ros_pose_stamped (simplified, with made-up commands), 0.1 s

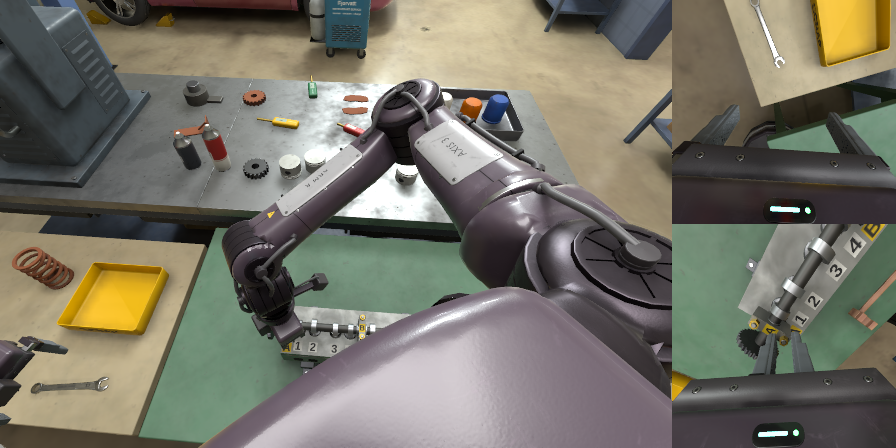R 337 -75 140, 0 0 -100, -100 4 0, 17. L 505 340 185, 17 -1 -98, 49 -87 9, 110. Base. Head -36 54. Camera 115 -42 791, 47 -35 -81, -59 -81 0
right_pose: {position: {x: 0.3367, y: -0.0750, z: 0.1403}, orientation: {x: 0.692, y: -0.722, z: 0.000, w: 0.002}}
right_gripper: {position: 0.0174}
left_pose: {position: {x: 0.5055, y: 0.3395, z: 0.1854}, orientation: {x: 0.963, y: 0.256, z: 0.083, w: 0.025}}
left_gripper: {position: 0.1100}
base: {forward: 0.0000, left: 0.0000, turn_left: 0.000}
head: {pan: -0.628, tilt: 0.942}

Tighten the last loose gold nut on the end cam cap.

right_pose: {position: {x: 0.3370, y: -0.0753, z: 0.1398}, orientation: {x: 0.836, y: -0.548, z: 0.000, w: 0.002}}
left_pose: {position: {x: 0.5055, y: 0.3394, z: 0.1854}, orientation: {x: 0.963, y: 0.256, z: 0.084, w: 0.024}}
base: {forward: -0.0001, left: -0.0001, turn_left: 0.000}
